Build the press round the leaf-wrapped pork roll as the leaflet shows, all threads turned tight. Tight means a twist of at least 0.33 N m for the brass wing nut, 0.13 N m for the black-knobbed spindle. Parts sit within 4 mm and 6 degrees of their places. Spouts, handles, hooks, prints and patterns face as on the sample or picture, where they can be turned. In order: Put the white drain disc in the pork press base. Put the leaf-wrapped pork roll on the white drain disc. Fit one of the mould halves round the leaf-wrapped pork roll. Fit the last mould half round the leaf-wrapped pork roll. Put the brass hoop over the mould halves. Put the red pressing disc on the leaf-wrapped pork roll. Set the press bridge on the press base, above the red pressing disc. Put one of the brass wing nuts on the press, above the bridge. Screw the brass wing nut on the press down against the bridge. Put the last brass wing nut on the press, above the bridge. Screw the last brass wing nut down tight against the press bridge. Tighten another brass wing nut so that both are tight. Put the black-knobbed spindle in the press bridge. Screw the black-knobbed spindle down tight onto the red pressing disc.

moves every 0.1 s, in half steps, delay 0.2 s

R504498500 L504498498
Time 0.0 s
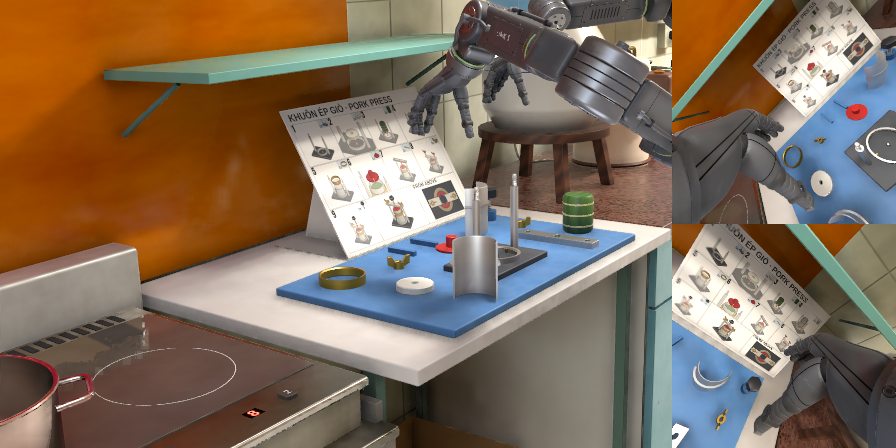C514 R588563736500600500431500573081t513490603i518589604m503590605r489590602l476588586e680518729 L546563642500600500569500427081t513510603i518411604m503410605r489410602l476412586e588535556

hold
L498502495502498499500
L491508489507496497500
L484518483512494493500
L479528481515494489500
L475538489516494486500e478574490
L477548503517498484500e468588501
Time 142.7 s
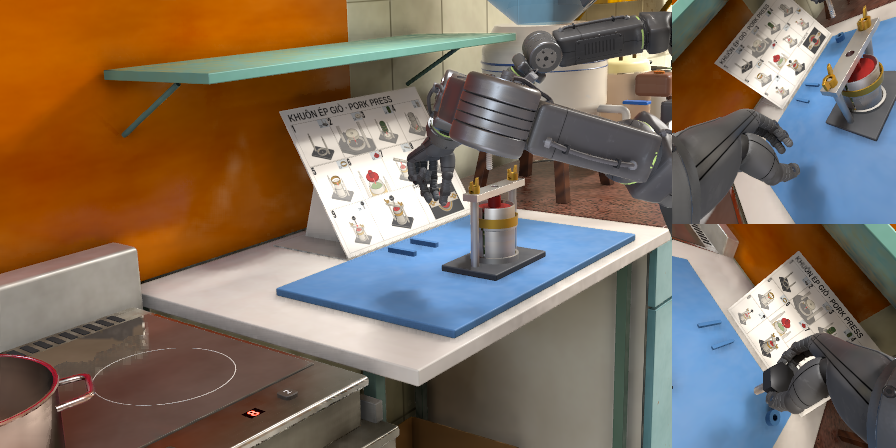C514 R577579719496600502407496538035t513516604i520563605m506564605r492535548l482534543e675528708 L540589630500600499543499410022t512478605i520444605m505444605r492466556l482467550e550542533

R488478378
R486478378498504501500e463456455
R487478380498506501500e458454448
R487478382498506501500e455456445
R489484386498506501500
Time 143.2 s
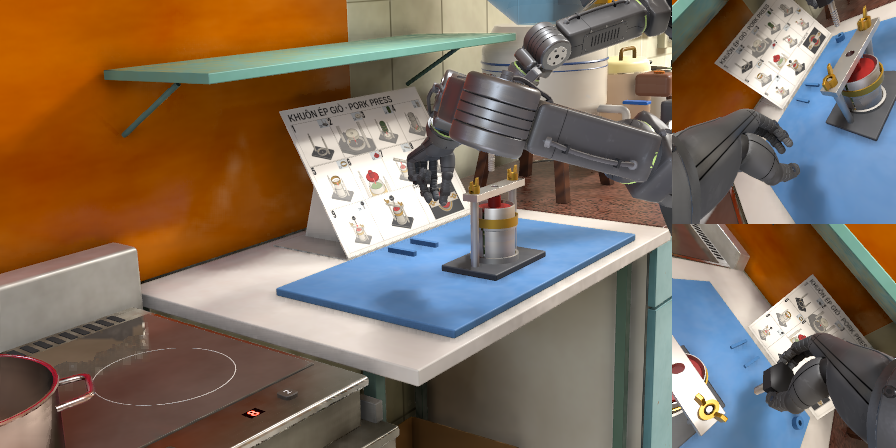C514 R573574688497600502409496542035t513516604i520563605m506564605r491535547l482535543e667517699 L540589630500600499543499410022t512478605i520444605m505444605r492466556l482467550e550542533

R493494408
R496502434500502500500
R500504466
hold
hold
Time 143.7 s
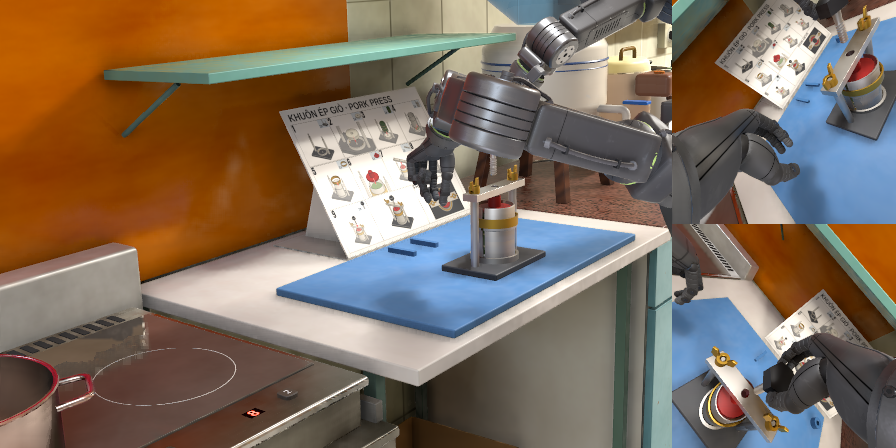C514 R570573669497600502411496545035t513516604i520563605m506564605r491535547l482535543e660511690 L540589629500600500543499410022t512478605i520444605m505444605r492466556l482467550e549542533

hold
hold
hold
hold
hold
hold
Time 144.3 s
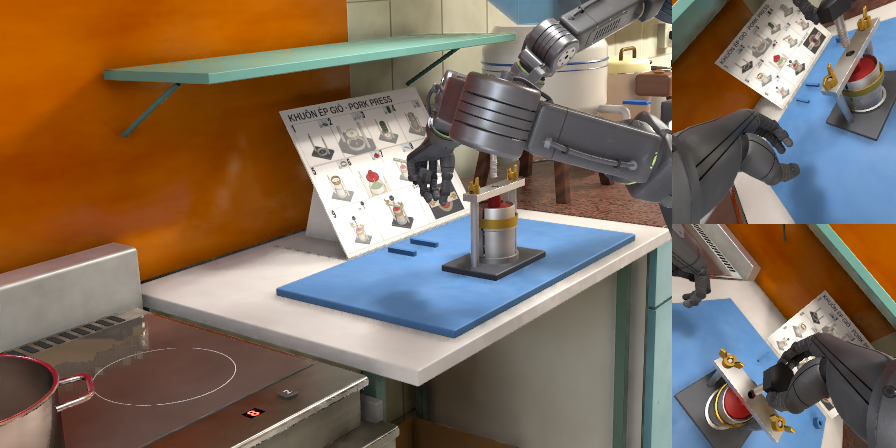C514 R570573669497600502411496545035t513516604i520563605m506564605r491535547l482535543e660511690 L540589629500600500543499410022t512478605i520444605m505444605r492466556l482467550e550542533

R505500503
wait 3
R506506498500502500500
R505514496
R505516496499502498500
R504514499
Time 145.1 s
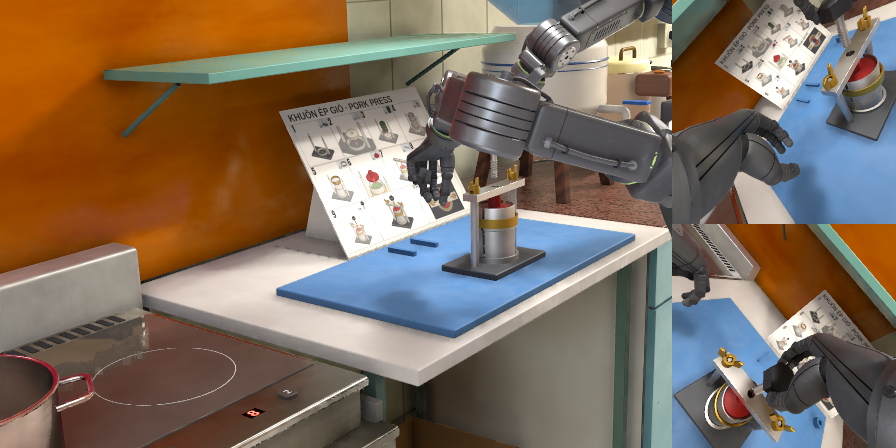C514 R571574669497600502411496545035t513516604i520563605m506564605r491535547l482535543e660511690 L540589629500600499543499410022t512478605i520444605m505444605r492466556l482467550e550542533

R504512501500502500500
R504512501
hold
hold
hold
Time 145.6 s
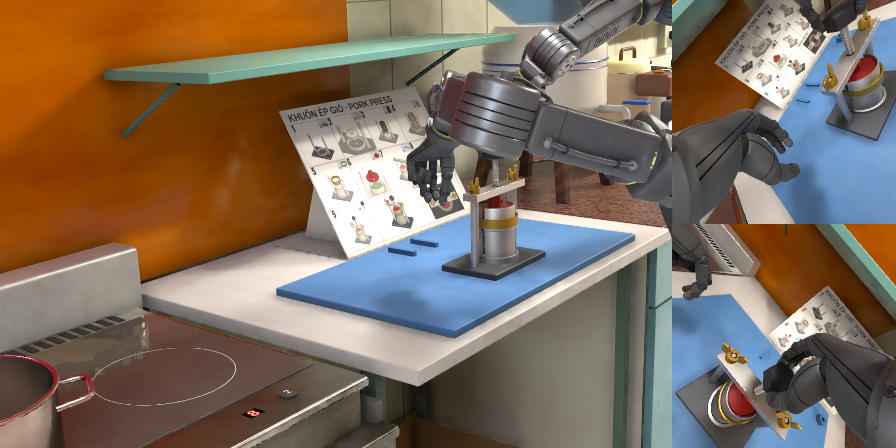C514 R571578669497600501411497546035t513517604i520564605m506564605r491535547l482535543e658512690 L540589629500600499543499410022t512478605i520444605m505444605r492466556l482467550e550542533

R504500501
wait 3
Rt501506499i500497500m500497499
R504498501t499500500i500499500m500499500
Rt500499500i500501500m500501500
Rt500498500i500502500m500502500
Rt500498500i500502500m500502500
R504498499499500498500t500497500i500503500m500503500
R502498499t500491500i500508500m500508500r500500502l500500502
R502498499497500497500t500491500i500507500m500507500r500499503l500499503
Rr500499506l501498505
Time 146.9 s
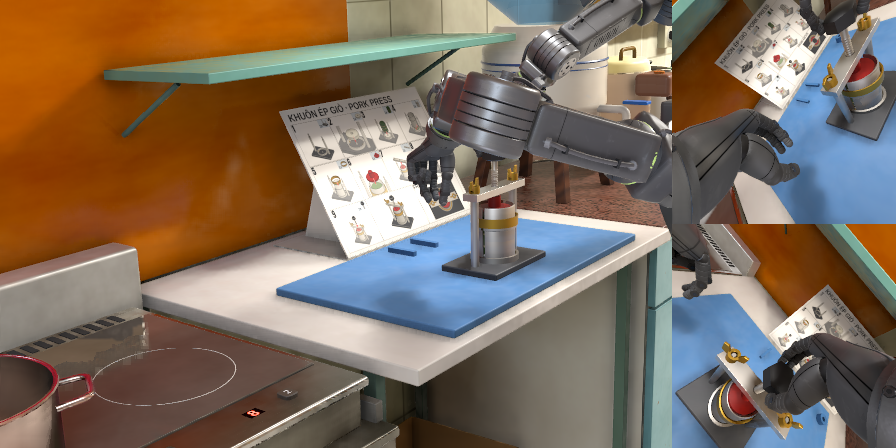C514 R571578669498600501411498546045t513512604i520569605m506569605r491535547l482535543e658512690 L540589629500600499543499410022t512478605i520444605m505444605r492466556l482467550e550542533

R498498501m499501500l500499503
R478500497499500498500e475504489
R456500493499498498500r500500502l500500501e457510484
R444502491500484500500r500500502l501500501e453520492
R444500491501470502500e463530508
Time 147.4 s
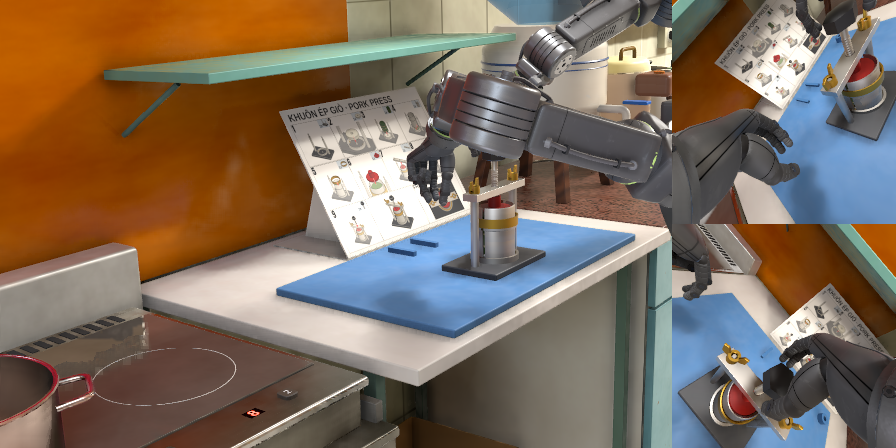C514 R569578669500600500411500546056t513505604i520574605m505574605r491534553l481533547e655513689 L540588629500600499543499410022t512478605i520444605m505444605r492466556l482467550e550542533

R454502502501460502500l500500501e474538523
R463502516500456500500t498505500r500500501l500500501e483544533
R479500526499454503500t497505500l500500501e496546541
R494502533499454503500t495504500e508548546
R512502532499454503500t493501500l501500501
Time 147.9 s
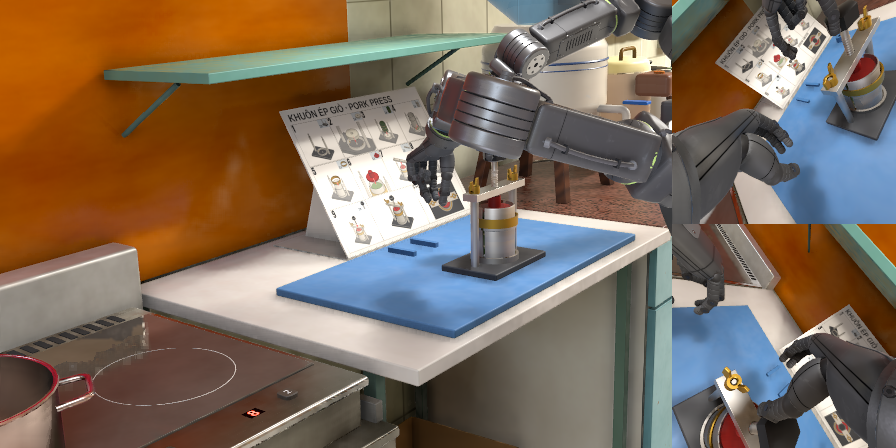C514 R557578668501600500403501523056t517505604i520574605m505574605r491534555l482533549e649520693 L540589629500600500543499410022t512478605i520444605m505444605r492466556l482467550e549542533

R529502526501454502500
R542500512501454502500t495495500
R549500497501456502500t498494500
R548500478500456500500t500493500
R543500465500456500500t502494500
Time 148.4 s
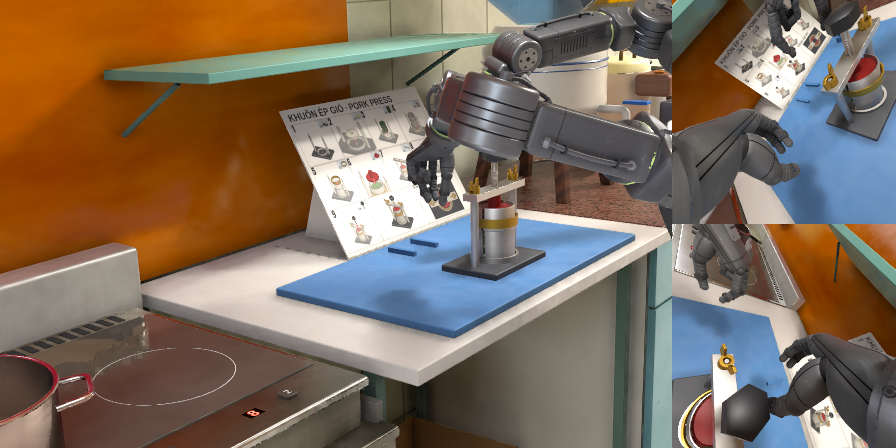C514 R561578673500600500401500487052t509510604i520574605m505574605r491534555l482533550e655529703 L540589630500600499543499410022t512478605i520444605m505444605r492466556l482467550e550542533

R533500454500456500500t504495500e502520512
R521500447498460501500t506498500
R502500447499474498500t506501501
R483500455499488498500t506504501
R467500469t503507501
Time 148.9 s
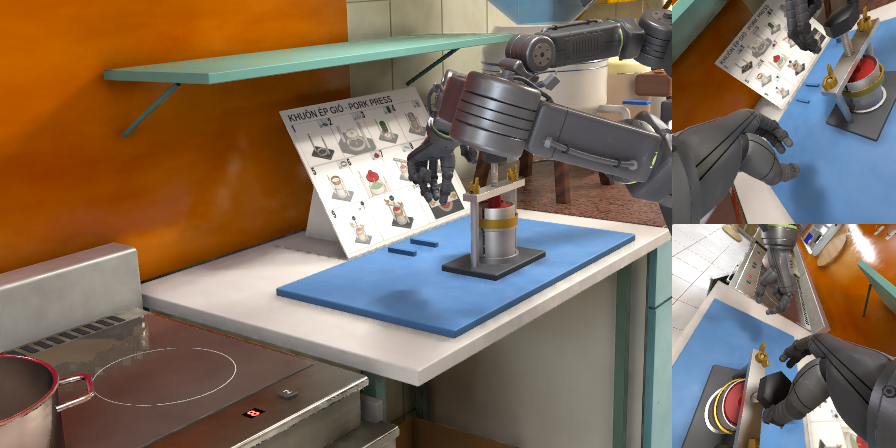C514 R568579665499600500410499456062t510499604i520574605m505574605r491534555l482533550e656534706 L541588630500600499543499410022t512478605i520444605m505444605r492466556l482467550e550542533

R459502484t501509501
R457502503t497510500
R462502520t495507500
R473500534t494504500
R488502542t493501500e497512503
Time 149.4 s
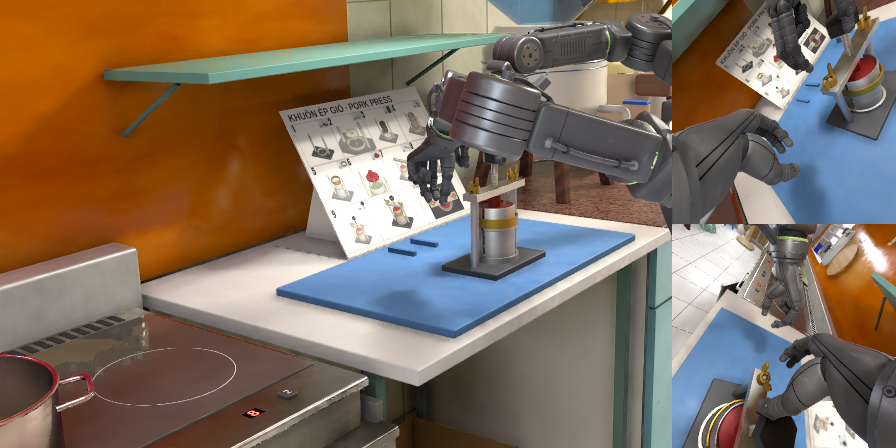C514 R559579660501600500412501453053t518508605i520574605m505574605r491534555l482533550e648535702 L540589629500600500543499410022t512478605i520444605m505444605r492466556l482467550e550542533

R503502543
R519500540t495496499
R533500531t498495499
R542500520t500493499
R547500502t501493500
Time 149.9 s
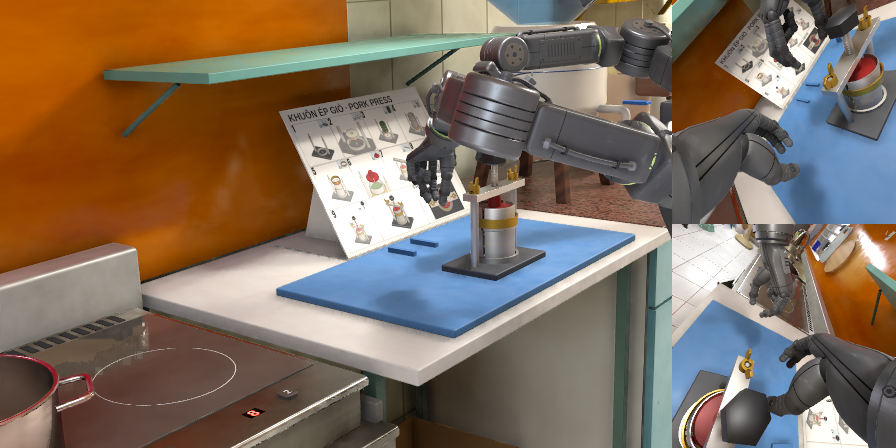C514 R560580669500600500412500453051t509510604i520574605m505574605r491534555l482533550e650537705 L540589629500600499543499410022t512478605i520444605m505444605r492466556l482467550e550542533

R544500486t503494500
R535500472t504496501
R524500465t506499501e508486498
R514500470t506501501e501488496
Rt506504501e499492496
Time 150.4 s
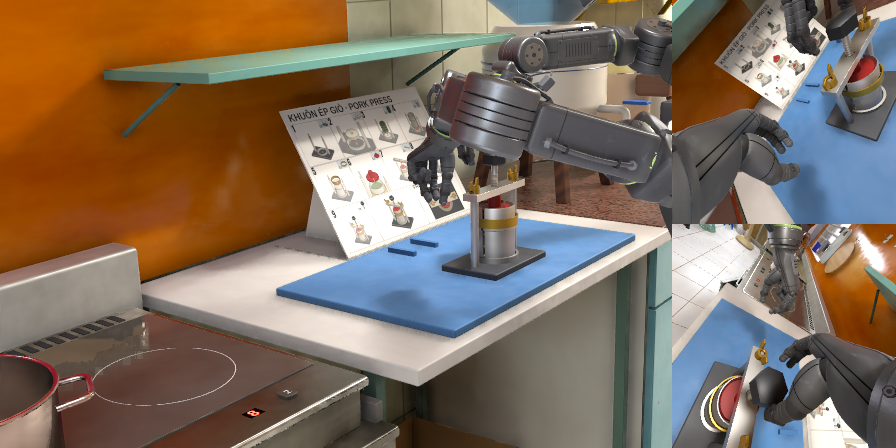C514 R568580668500600500412500453061t508500604i520574605m505574605r491534555l482533550e657536707 L540588630500600499543499410022t512478605i520444605m505444605r492466556l482467550e550542533

Rt504504500
Rt503505500
Rt501505500
R504498499t500505500
hold
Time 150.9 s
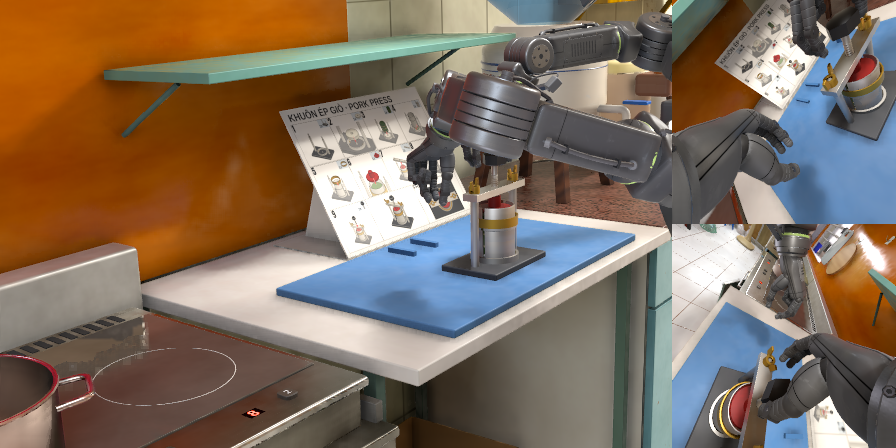C514 R568580665500600500412500453059t515503604i520574605m505574605r491534555l482533550e657535707 L540589630500600499543499410022t512478605i520444605m505444605r492466556l482467550e550542533

Rt499505500
hold
Rt498505500
Rt498505501
R499498496
R495500485
R488500475t498506500
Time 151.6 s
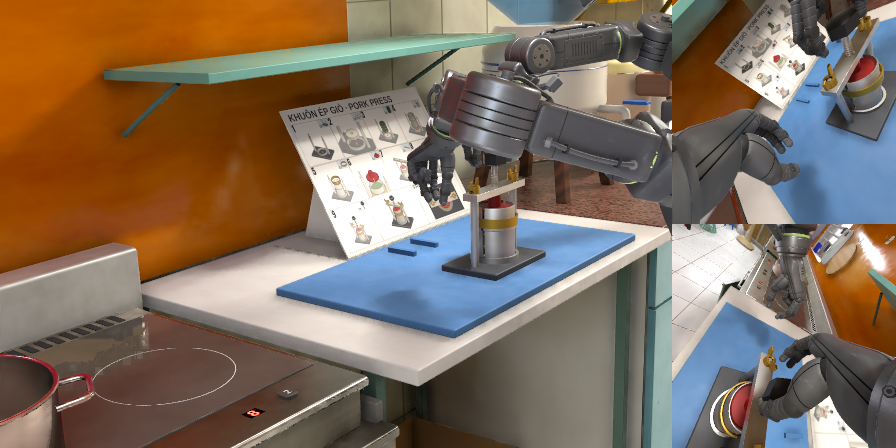C514 R569580665500600500412500453057t514504605i520574605m505574605r491534555l482533550e657535707 L540588630500600499543499410022t512478605i520444605m505444605r492466556l482467550e550542533

R478502471t497507500
R469502474
R462502487t496507500
R461502502t495506499
R466502517t494503499
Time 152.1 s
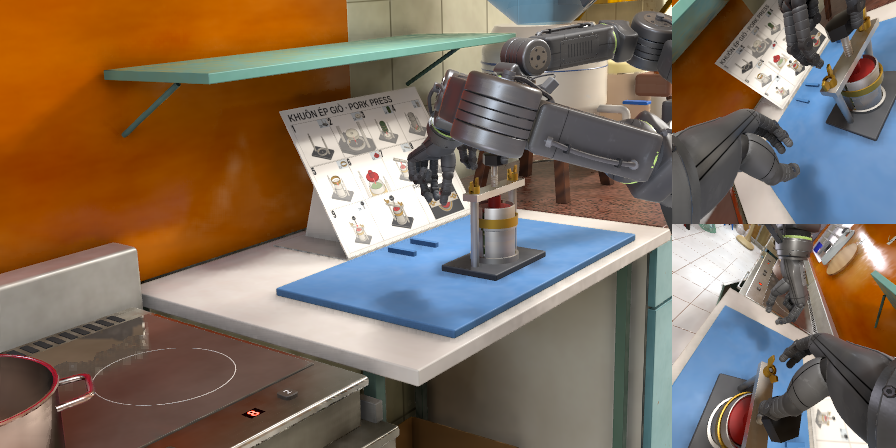C514 R563580659500600500412500453053t516508605i520574605m505574605r491534555l482533550e650534703 L540588629500600500543499410022t512478605i520444605m505444605r492466556l482467550e550542533

R474500529t495500499
R486500536t496497500
R498500540t497495500e507510508
R512500538t498494500
R526500534t499493500
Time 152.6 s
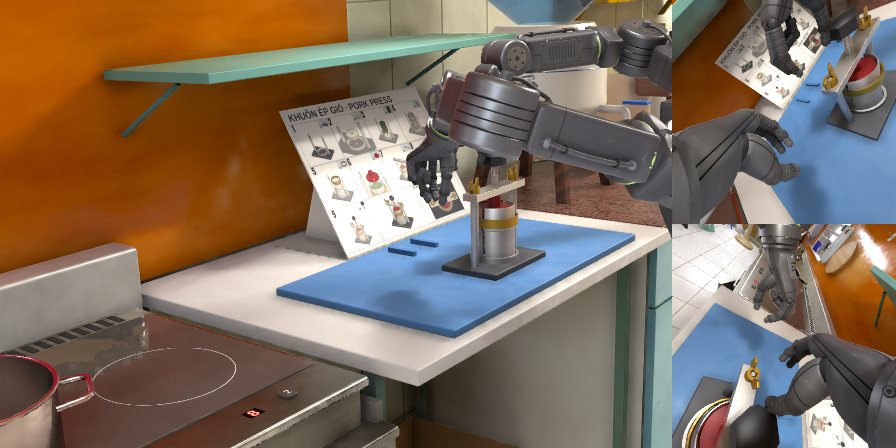C514 R557581665500600500412500453050t510511604i520574605m505574605r491534555l482533550e647537703 L540589629500600499543499410022t512478605i520444605m505444605r492466556l482467550e550542533

R537502524t501493500
R542500512t502493500
R543500497t503495500
R539500485t504496500
R531500473t505498500
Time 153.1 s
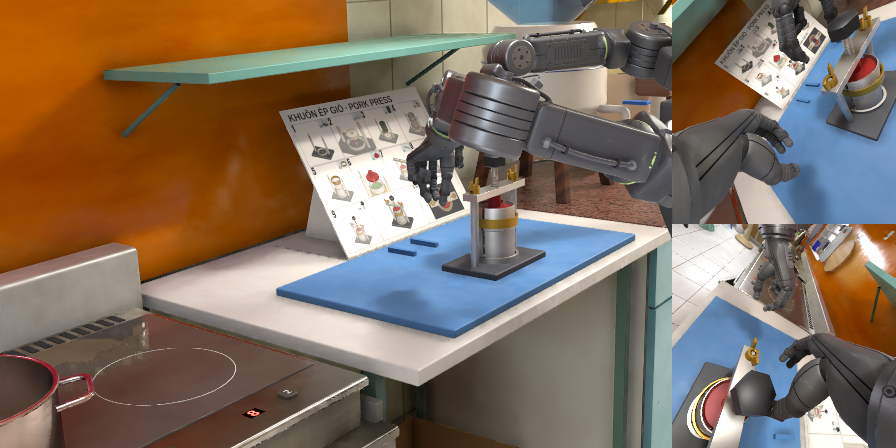C514 R563581670500600500412500453057t508504604i520574605m505574605r491534555l482533550e654538707 L540589630500600499543499410022t512478605i520444605m505444605r492466556l482467550e550542533

R523500467t506500500e508486498
R514500472t505502500
hold
Rt503504500
hold
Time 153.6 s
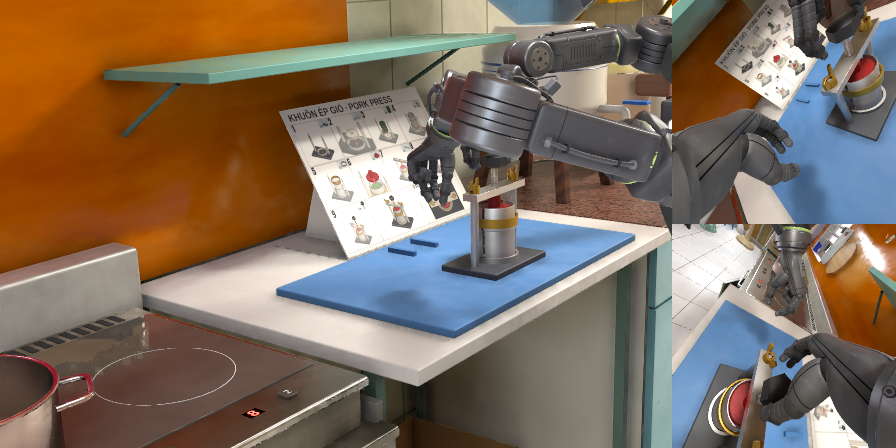C514 R568581665500600500412500453060t513501604i520574605m505574605r491534555l482533550e657535707 L540588629500600499543499410022t512478605i520444605m505444605r492466556l482467550e550542533

Rt501504501
Rt500504501
Rt499504501
Rt499505500
Rt499505500
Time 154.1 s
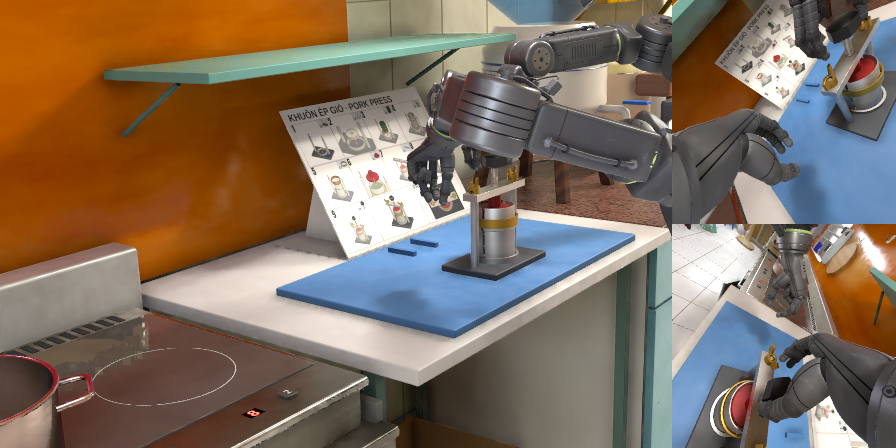C514 R569581665500600500412500453058t515503605i520574605m505574605r491534555l482533550e657535707 L540589630500600499543499410022t512478605i520444605m505444605r492466556l482467550e550542533

Rt498505500
Rt498505500
R499498496
R496498487
R492498475t498506500
R485498471
R477498474t497507500
R482500483t497507500
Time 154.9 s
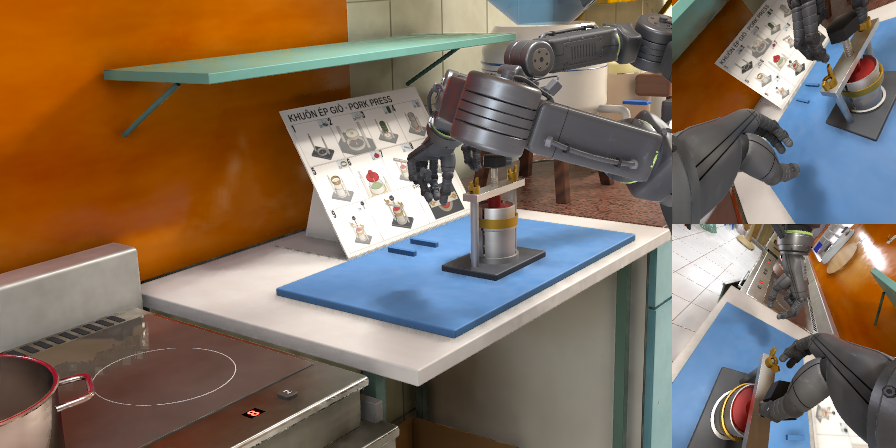C514 R567581662500600500412500453058t514503604i520574605m505574605r491534555l482533550e654535706 L540588630500600499543499410022t512478605i520444605m505444605r492466556l482467550e550542533

Rt496506500
hold
R503498503t496501500
hold
Rt495498499
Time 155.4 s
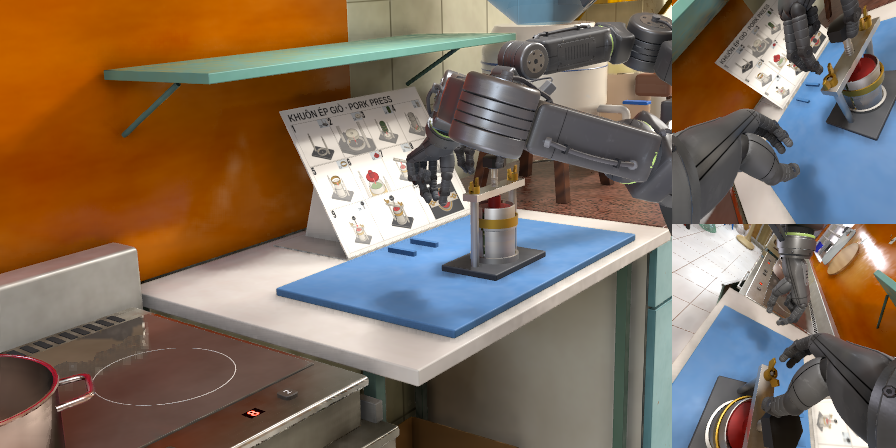C514 R565581659500600500412500453051t514510605i520574605m505574605r491534555l482533550e652535704 L540589629500600500543499410022t512478605i520444605m505444605r492466556l482467550e549542533

Rt495497499
Rt495496499
hold
R503498503t495495500
Rt494495500
Rt494495499 L503498503t501496500i500502500m500503500
Rt494495499 L500496513503506501500t501494500i500505500m500505500
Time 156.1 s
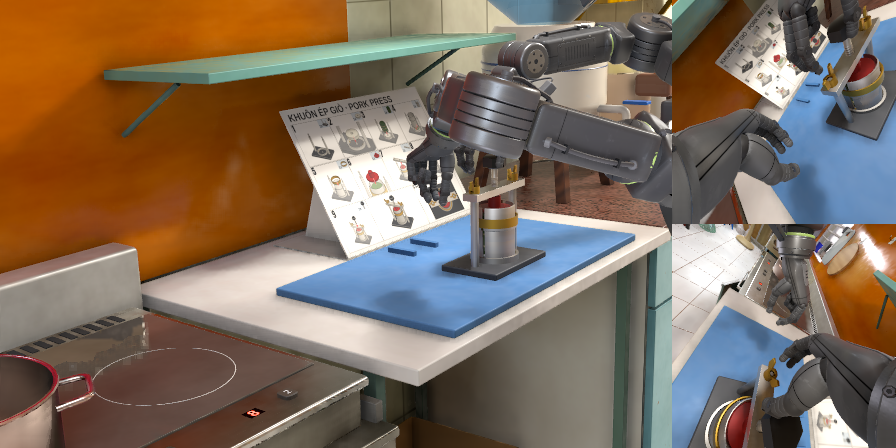C514 R565581659500600500412500453054t514507605i520574605m505574605r491534555l482533550e652535704 L540589629500600500543499410022t512478605i520444605m505444605r492466556l482467550e549542533

Rt494495499 L495496525503514501500m500506500
L491510538504526501500t500495500i500505500m500506500
R503498503 L486526549504534501500t500495500i500505500m500505500
R506498494t494496499 L486534549507534502500i500505500
R511498488 L489532544507530502500t500494498i499503499m500503498r500500499l500500499
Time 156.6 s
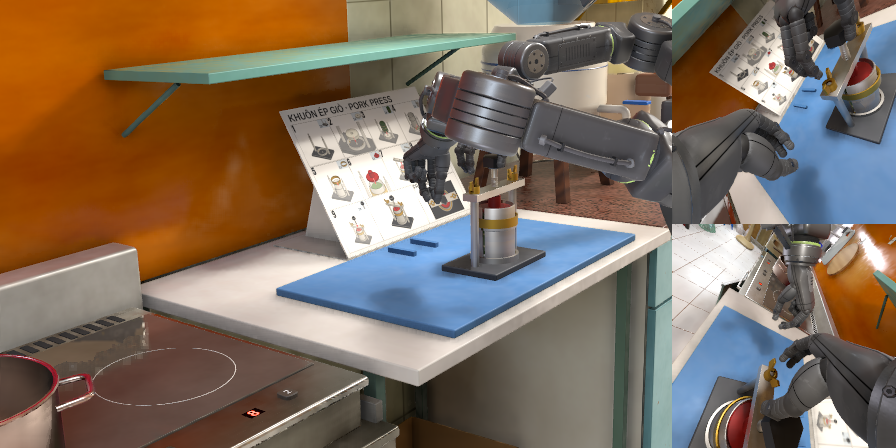C514 R565581659500600500412500453056t513505604i520574605m505574605r491534555l482533550e652535704 L538591636500600502527502404006t513470605i520451605m505452606r492466556l482467550e548542538

R524498496 L494536542506530500500t500499500i500502500m500501500l501500500
R535498512e530498514 L497540543506532500500
R537498530t500499500e535504518 L503544547506536500500
R528498541500498500500t501500500e531512519 L508548550506538500500
R515498541500488500500t503502501e519524519 L518550551506542500500
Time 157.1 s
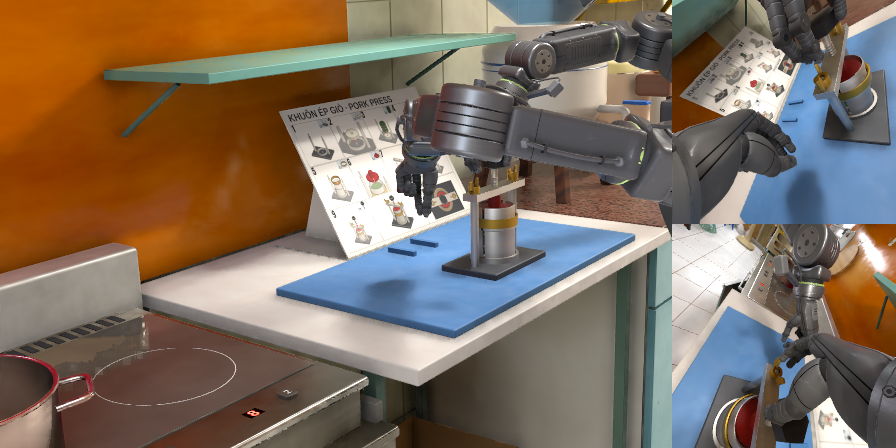C514 R569581660500600500412500453059t508502604i520574605m505574605r491534555l482533550e656534706 L536599646501600506504506400002t513468605i520453605m505453606r492466555l483467550e543547547

R505498536500478500500t504502501e505532517 L525552546506542498500
R502498531500472500500e495532512 L529546537506536498500
R502496525500474500500t502503500i500497500m500497500 L531540530506532498500
R502496514t501504500i500495500m500495500 L533534525506528498500
R502498506500496500500i500495500m500495500 L535534524506528498500
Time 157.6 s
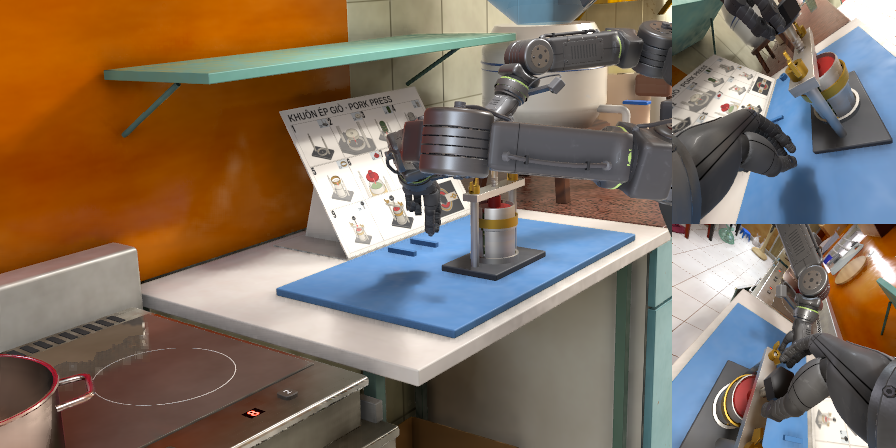C514 R571581668500600500420500440056t512504605i520573605m505573605r491534555l482533550e658539709 L541610656505600509475510404002t513468605i520454605m505453606r492466555l483467550e540555558

R503500501500522500500t500504500i500495500m500495500 L540544527506530498500
R502500499500546500500t500504500i500495500m500495500 L541556531505532496500
R504498499500562500500t500504500i500495500m500495500 L535558524503528497500e499542542
R504498499500566500500t500504500i500495500m500495500 L524550515504518499500
R503498497500568500500t500504500i500495500m500495500e507436468 L513536506502510499500
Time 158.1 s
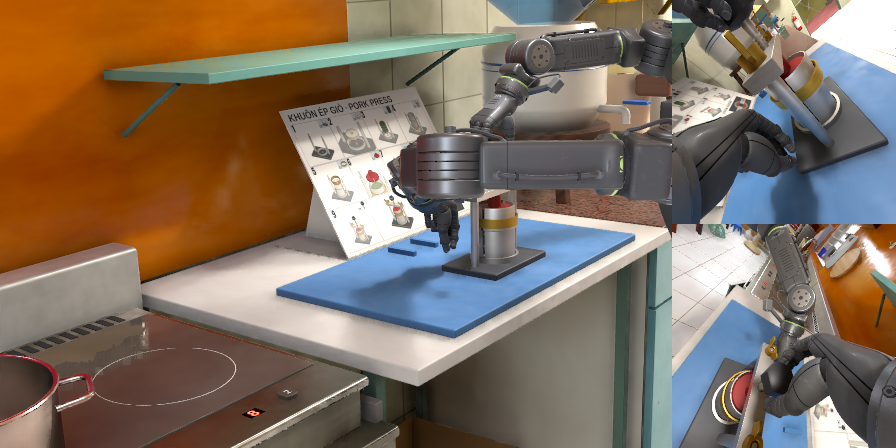C514 R571581669500600500407500463041t513511605i520565605m505565605r491534555l482533550e660535708 L550622663509599511452514413002t513468605i520454605m505453606r492466555l483467550e539565566

R501498497501568502500t500504500i499500500m500499500 L507522502
R502498499501568502500t500501500i499499500 L504514499
R503500501500568500500t502509499i499496500m500496499r500500499l500500499
R501500502500568500500t503517497i499491498m500491497r500500497l500500498e480448450 Lt500501500
R500500500500568500500t503521495i499488497m500488496
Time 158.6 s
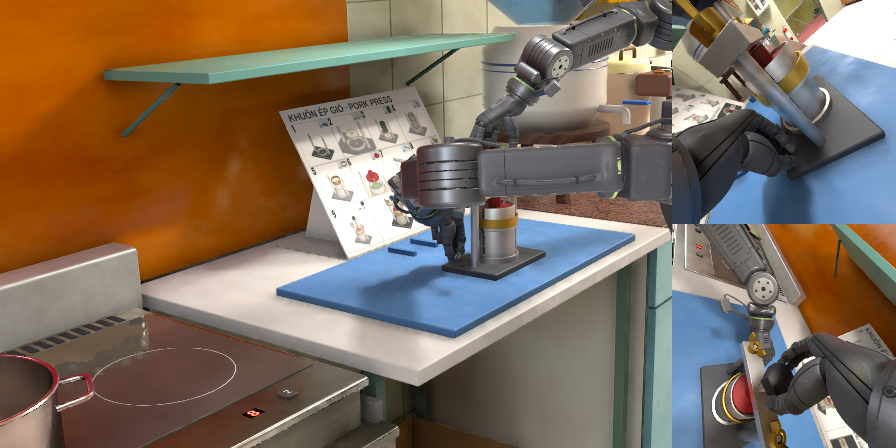C514 R571581669500600500400500509039t512513605i520564606m505564606r491534555l482533550e661522701 L550625663510599511449515415001t513467604i520454605m505453606r492466555l483467550e540567568

R500498500500568500500l501500498 Lt500502501
R501498502500568500500t502522495i499488498m500488497r500500498l501500498
R501498502500568500500t502521495r500500498e465470444 Lt500503501
R503498501500566500500t502518496i499491498m500490497r500500498l500500498e464482453
R503498501501544502500t502515498i499492499m500492498r500500498l500500498
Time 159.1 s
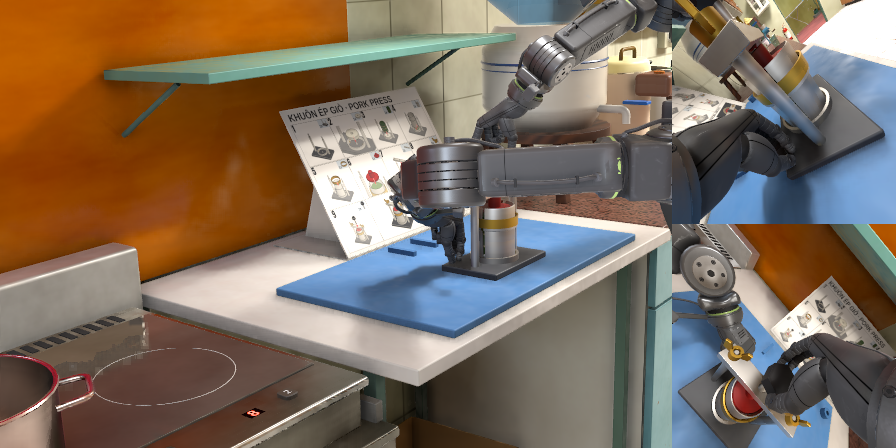C514 R571581669500600500419500559035t512514604i521562605m505562605r492534552l483533546e654513689 L550625663510599511449515415000t513466604i520454605m505453606r492466555l483467550e540567569

R503498501501522502500r500500498 Lt499504501
R503498501500506500500r500500498l500501498
Rt503518496m500490497r500501498
Rt503520496i498490498m500489497 Lt499504502
Rt504522495i498489497m500488496l500501499
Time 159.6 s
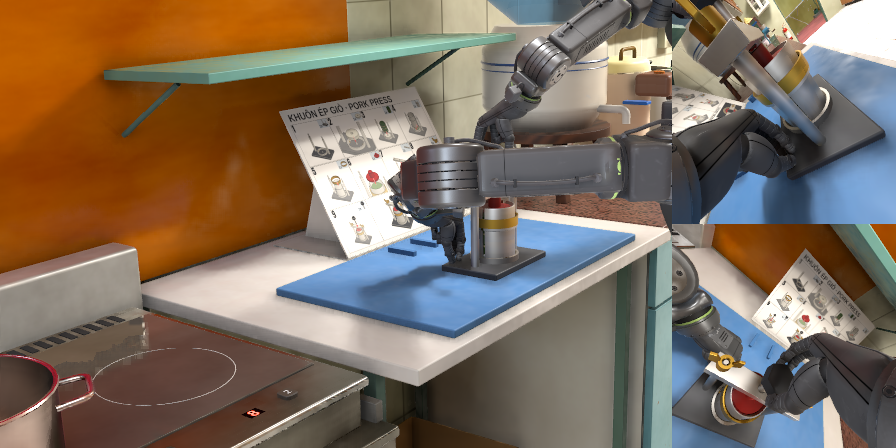C514 R571581669500600500432500574036t512514605i521562606m505563605r492534548l482534544e651512685 L550625663510599511449515415001t513467604i520454605m505453606r492466555l483467550e540568569

Rr500501499 Lt499505502
Lt499505501
Rm499488496
hold
Lt499505501
Rt503516497i498492499m500491498
Rt501506499i499497499m500497499
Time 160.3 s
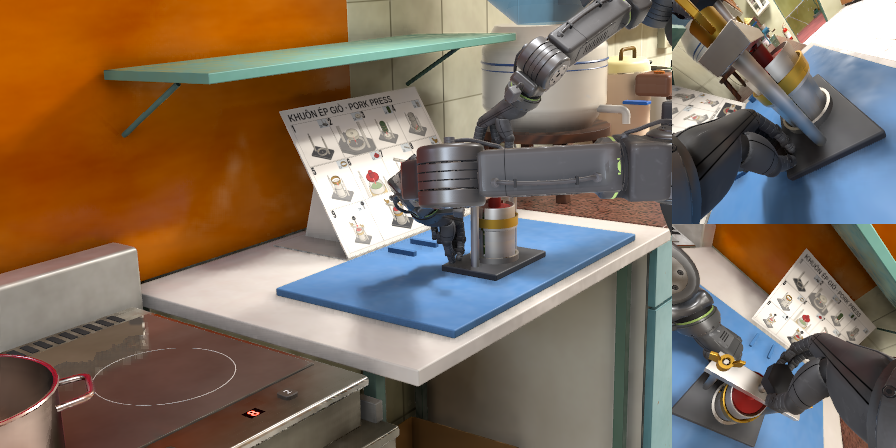C514 R571581669500600500432500574038t512513605i521563605m505564606r492536547l482535543e651512685 L550625663510599511449515415001t513467604i520454605m505453606r492466555l483467550e540568569

Rt500499500i500501500m500501500 Lt499506502
Rt500499500i500501500m500501500
Rt500498500i500502500m500502500
Rt500498500i500502500m500502500 Lt498506501
Rt500495500i500506500m500505500r500500501l500500501
Rt501493500i500509500m500509500r500499504l501498502
Ri499508500r500499503l500498504
Rr500499506l500499503 Lt499507502
Rl500500502
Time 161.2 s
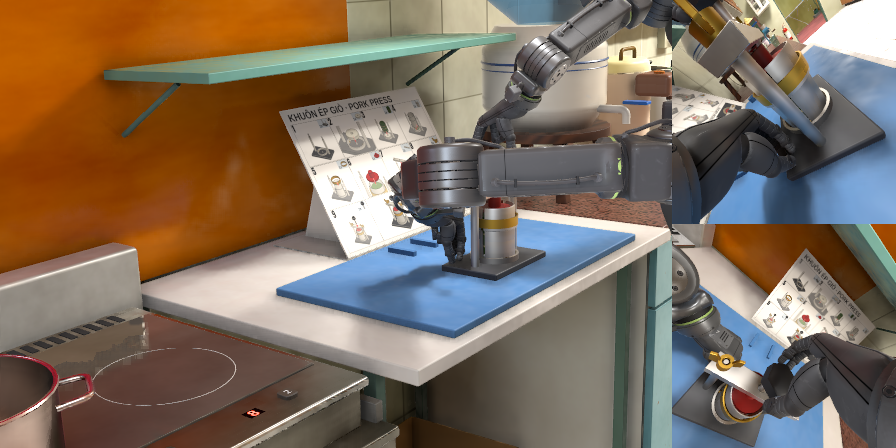C514 R571581669500600500432500574054t512506605i521572606m505573606r492535550l482533545e651512685 L551625663510599511449515415002t512468604i520454605m505453606r492466555l483467550e540568569

Rl500500501
R503500501500498500500r500500502l500500501
R503500501500486500500l500500501
R503500503500472500500l500500501
R503500503500462500500l500500501
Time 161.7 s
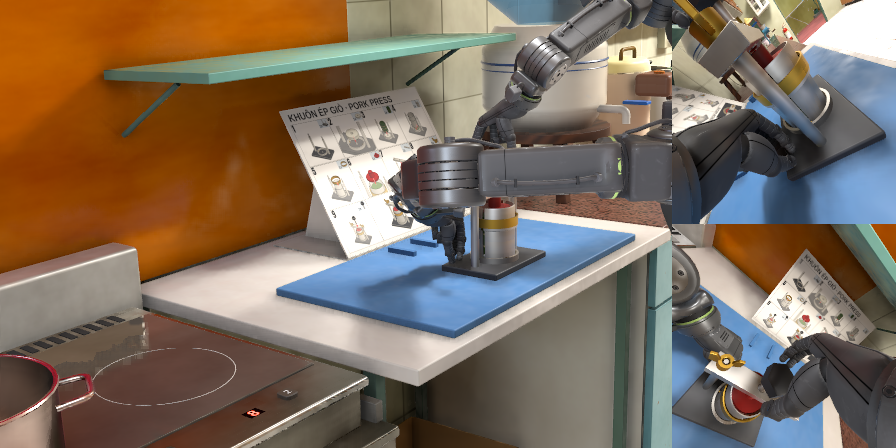C514 R571581669500600500429500570057t513505605i520574605m505574606r492534555l482533548e651512686 L550625663510599511449515415001t513467604i520454605m505453606r492466555l483467550e540568569

R503500503500460500500l500500501
R503500501500456500500l501500502
R503500501498450501500 Lt499507501
R501500502498444501500e526528542
R501500502498446501500
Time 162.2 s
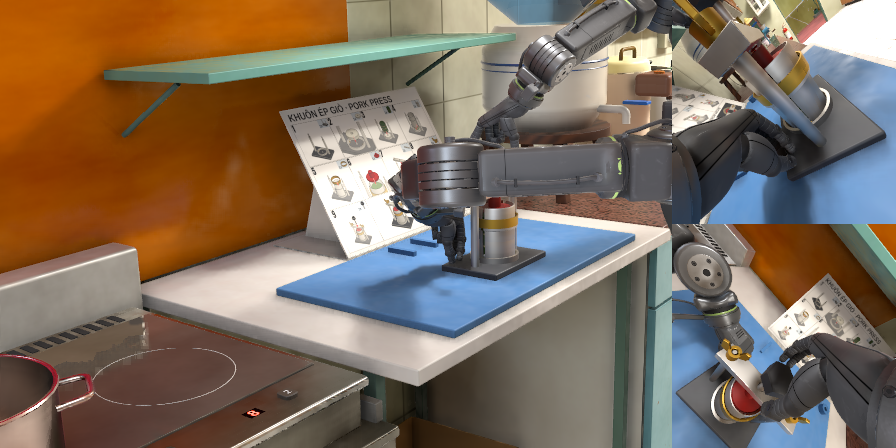C514 R571581669500600500411500545057t513505605i520574605m505574606r492534555l482533550e656516694 L551625663510599511449515415002t513468604i520454605m505453606r492466555l483467550e540568569

R501500502501462502500
Lt499507502
hold
Rt500503500i500498500m500497500
Rt500505500i500496500m500495500
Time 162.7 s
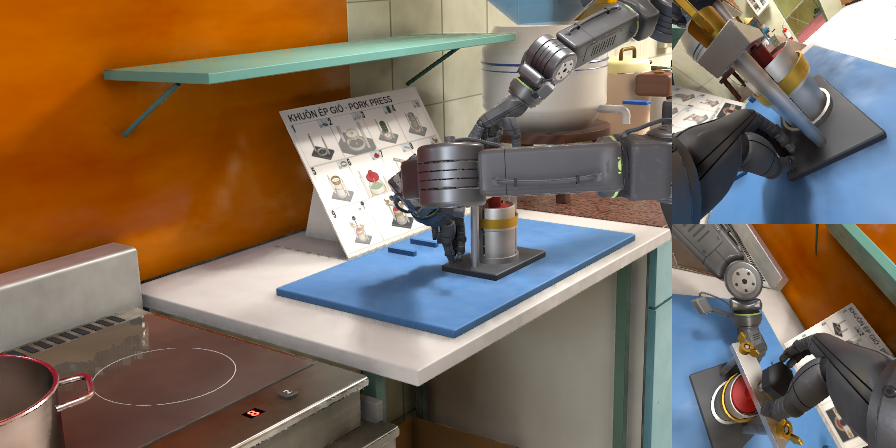C514 R571581669499600500402499521057t513505605i520574605m505574606r492534555l482533550e660520699 L551625663510599511449515415002t513468604i520454605m505453606r492466555l483467550e540567569

Ri500496500
Rt500505500i500495500m500495500
Rt500504500i500495500m500495500
Rt500504500i500495500m500495500
Rt500504500i500495500m500494500
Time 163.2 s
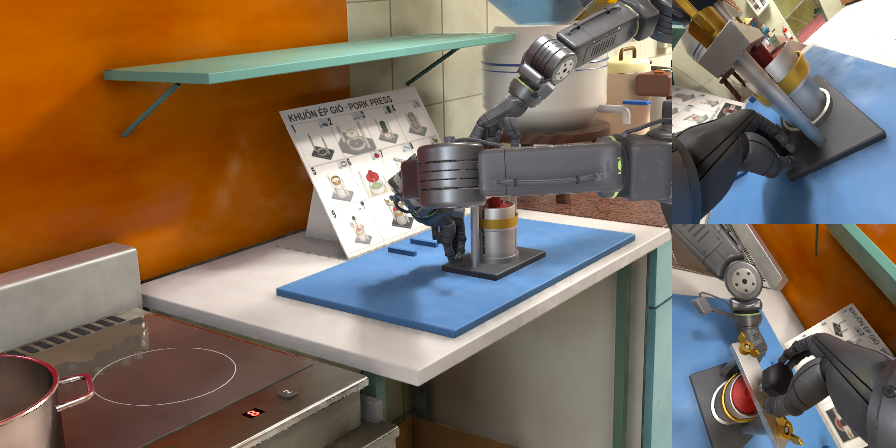C514 R571581669499600500402499521043t513511605i520567605m505567606r492534555l482533550e660520699 L551625663510599511449515415002t513468604i520454605m505453606r492466555l483467550e540567569

Rt500504500i500495500m500494500
Rt500504500i500499500m500499500
Rt500504500 Lt499507502
Ri500497500m500496499
Rt501510498i499492498m500491497r500500498l500500499 Lt499506502
Rt501517496i499488498m500487496l500500498
